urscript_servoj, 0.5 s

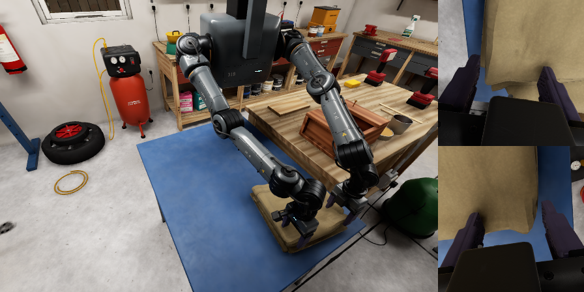R joints 55 -9 -9 34 -22 -85 -57, 686 -80 75, 7 1 -100, 100 3 7, 70. L joints 84 -8 -140 20 -58 39 47, 681 129 76, 7 0 -100, -100 -3 -7, 70. Torso joints 440. Base. Camera 882 -456 747, -69 30 -66, 36 93 4
servoj([0.9611, -0.1612, -0.1611, 0.5952, -0.3847, -1.4897, -0.9901]) # right
rq_move(65) # right
servoj([1.4583, -0.1471, -2.4408, 0.3443, -1.0041, 0.6844, 0.8141]) # left
rq_move(65) # left
set_torso([0.440])
set_base([0.000, 0.000, 0.0000])

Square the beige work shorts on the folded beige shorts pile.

servoj([0.9452, -0.1625, -0.1561, 0.6472, -0.3998, -1.5239, -0.9760]) # right
servoj([1.4804, -0.1169, -2.3295, 0.3879, -1.0657, 0.5838, 0.7591]) # left
